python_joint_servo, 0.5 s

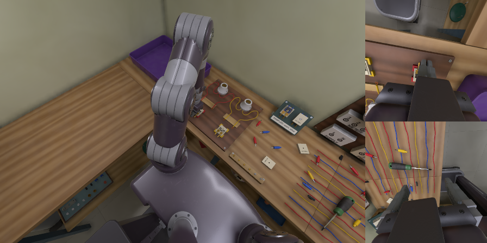R joints 40 11 27 97 0 45 42, 348 -428 172, 1 0 -100, -99 -13 -1, 94. L joints 26 28 23 118 -3 12 157, 330 323 28, -3 0 -100, 0 100 0, 3. Torso joints 692. Base. Camera -12 46 736, 34 34 -88, 71 -70 0
right.servo_j([0.699, 0.186, 0.473, 1.692, 0.007, 0.779, 0.738])
right.gripper.move(0.094)
left.servo_j([0.457, 0.496, 0.408, 2.055, -0.051, 0.204, 2.735])
left.gripper.move(0.003)
torso.move(0.692)
base.move(0.000, 0.000, 0.000)

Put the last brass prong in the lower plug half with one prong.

left.servo_j([0.462, 0.505, 0.414, 2.052, -0.054, 0.192, 2.733])
left.gripper.move(0.000)
